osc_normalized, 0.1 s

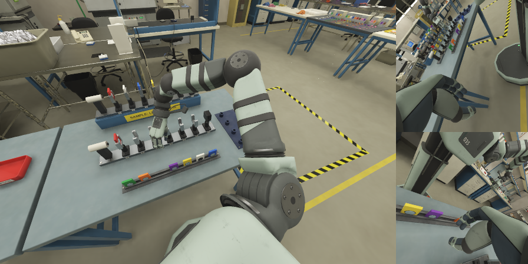R 453 -152 137, -1 2 -100, -52 85 3, 26, tips 12 20 105, 19 59 106, 5 59 106, -8 34 56. L 197 482 159, -8 9 -99, -61 79 12, 30, tips 13 -18 104, 17 -60 105, 3 -60 105, -11 -61 103. Base. Head -41 50. Camera 111 -49 602, 48 -42 -77, -66 -75 0

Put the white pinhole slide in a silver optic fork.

[-0.081, -0.073, -0.029, -0.007, -0.011, 0.115, 0.34, 0.000, 0.000, 0.000, 0.000, 0.000, 0.000, 0.000, 0.000, 0.000, 0.000, 0.000, 0.000, 0.000, 0.000, 0.000, 0.000, 0.000, 0.000, 0.27, 0.000, 0.000, 0.000, 0.000, 0.000, 0.000, 0.000, 0.000, 0.000, 0.000, 0.000, 0.000, 0.000, 0.000, 0.000, 0.000, 0.000]
